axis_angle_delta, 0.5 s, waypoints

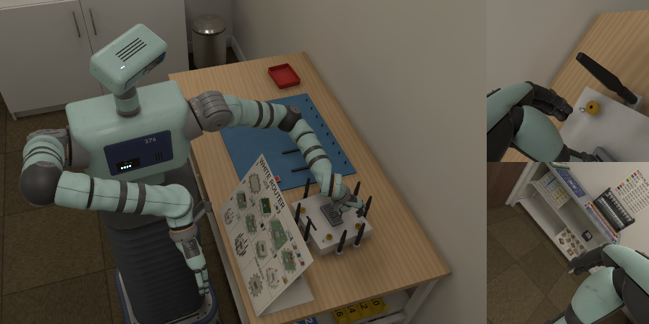R 476 41 349, 0 0 -100, 100 0 0, 81, tips 13 -10 103, 18 89 104, 3 90 105. L 320 619 98, -8 0 -100, -22 -98 2, 55, tips 13 -6 105, 18 -73 105, 3 -73 105. Base. Camera 1042 -99 1405, -61 27 -74, 38 93 2

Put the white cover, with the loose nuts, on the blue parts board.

right position: 0.0 0.0 0.0
left position: -4.6 -3.4 0.6; rotation: 0.00 -0.25 0.97 15.0; thumb: 0.0 0.0 0.0; index: 0.0 0.0 0.0; middle: 0.0 0.0 0.0
base: 0.0 0.0 0.0
